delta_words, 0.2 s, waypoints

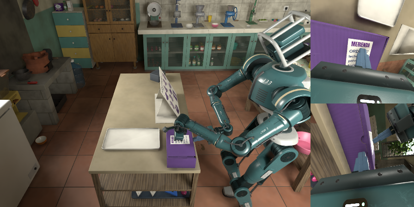R 233 913 965, -96 25 -13, -25 -97 0, 0. L 112 879 946, -10 92 38, 5 -38 92, 0. Base. Camera 980, -1 55 83, 100 1 0

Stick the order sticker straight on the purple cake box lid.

R left 3 down 1 away 1 tipaway 0 L right 27 down 8 near 1 tipright 1 B500500500
